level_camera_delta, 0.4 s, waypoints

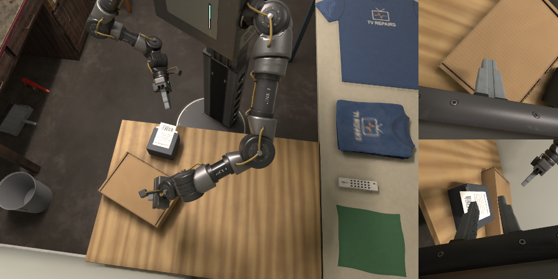R -174 1135 631, 23 33 -92, -10 -93 -36, 30. L -217 1131 229, -53 85 -2, -2 1 100, 0. Base. Camera 1295, 1 92 39, 100 -1 0

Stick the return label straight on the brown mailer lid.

R499501496501500500500 L498503496501500500500 B501500499
